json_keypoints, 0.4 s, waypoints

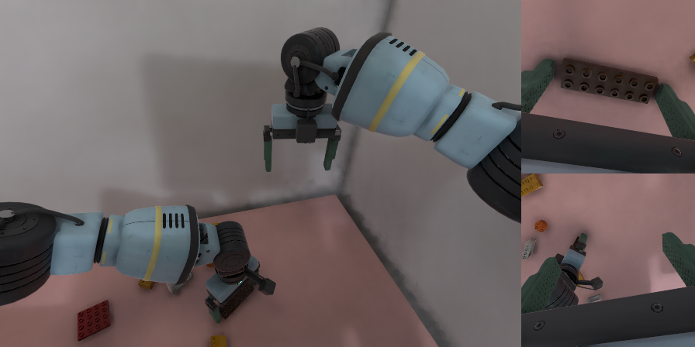R 589 -94 316, 0 0 -100, 0 -100 0, 110. L 463 46 13, 0 0 -100, -71 70 0, 110. Base. Camera 174 -3 633, 77 -3 -63, -3 -100 0
{"right": {"points": [589.4, -93.7, 436.3, 588.9, -28.8, 316.3, 588.8, -158.8, 316.4]}, "left": {"points": [463.1, 46.1, 132.6, 416.4, 91.5, 12.7, 508.9, 0.2, 12.6]}, "base": [0.0, 0.0, 0.000]}

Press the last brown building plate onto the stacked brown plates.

{"right": {"points": [589.2, -94.4, 436.4, 589.3, -29.4, 316.4, 589.2, -159.4, 316.4]}, "left": {"points": [463.1, 46.5, 132.8, 430.0, 78.5, 12.9, 495.4, 13.9, 12.8]}, "base": [-0.1, 0.3, 0.000]}
